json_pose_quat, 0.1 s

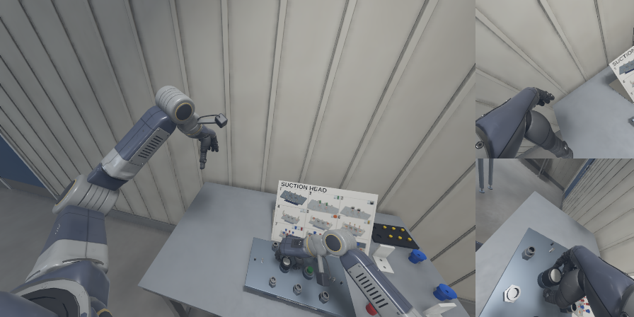R 451 -84 115, 1 -1 -100, 22 97 -1, 27, tips 15 18 124, 15 76 126, 6 44 74, -10 39 64, -21 40 58. L 564 241 467, 0 0 -100, -100 0 0, 96, tips 15 12 123, 21 -106 124, 4 -106 125, -13 -107 122, -28 -104 102. Base. Camera 121 22 767, 82 21 -54, 25 -97 0
{"right": {"position": [0.451, -0.084, 0.115], "rotation": [0.003, 0.112, 0.994, -0.007], "gripper": 0.027, "thumb": [0.015, 0.018, 0.124], "index": [0.015, 0.076, 0.126], "middle": [0.006, 0.044, 0.074], "ring": [-0.010, 0.039, 0.064], "little": [-0.021, 0.040, 0.058]}, "left": {"position": [0.564, 0.241, 0.467], "rotation": [0.001, 0.707, -0.707, -0.001], "gripper": 0.096, "thumb": [0.015, 0.012, 0.123], "index": [0.021, -0.106, 0.124], "middle": [0.004, -0.106, 0.125], "ring": [-0.013, -0.107, 0.122], "little": [-0.028, -0.104, 0.102]}, "base": [0.000, 0.000, 0.000]}

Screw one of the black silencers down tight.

{"right": {"position": [0.451, -0.082, 0.116], "rotation": [-0.002, -0.125, 0.992, -0.003], "index": [0.015, 0.075, 0.126], "ring": [-0.010, 0.040, 0.065], "little": [-0.021, 0.039, 0.059]}, "left": {"position": [0.564, 0.242, 0.467]}}
